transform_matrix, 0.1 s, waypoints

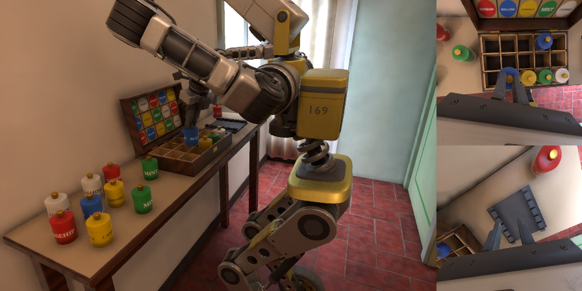R 428 -347 125, 8 -2 -100, -29 -96 0, 34. L 332 59 156, 36 -11 -93, -28 -96 0, 15. Base. Camera -134 808 436, 41 -83 -39, -90 -43 -3
right matrix: 0.953 -0.293 0.078 0.428 -0.292 -0.956 -0.024 -0.347 0.082 0.000 -0.997 0.125; gripper: 0.034
left matrix: 0.887 -0.284 0.363 0.332 -0.264 -0.959 -0.105 0.059 0.378 -0.003 -0.926 0.156; gripper: 0.015
base: 0.000 0.000 0.000

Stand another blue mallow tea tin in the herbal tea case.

right matrix: 0.962 -0.266 0.053 0.462 -0.265 -0.964 -0.021 -0.416 0.057 0.006 -0.998 0.118
left matrix: 0.892 -0.273 0.361 0.319 -0.251 -0.962 -0.106 0.047 0.376 0.004 -0.927 0.137; gripper: 0.000
